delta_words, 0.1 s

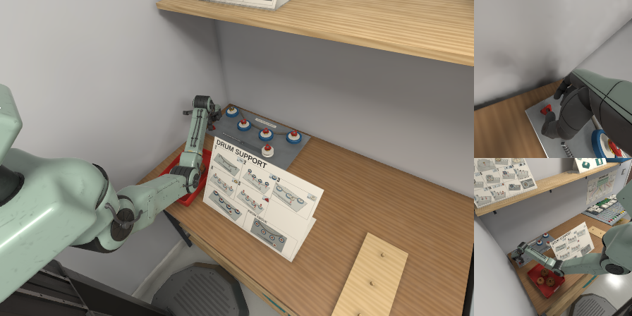R -217 825 955, 0 100 0, 11 0 99, 21, tips 23 28 129, 23 84 130, 8 53 90, -13 49 79. Base. Camera 855, -8 76 65, 99 10 0

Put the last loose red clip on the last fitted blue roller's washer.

R left 1 down 12 near 2 tipaway 0 open 1t500500500m500500499r500500500 B500500500
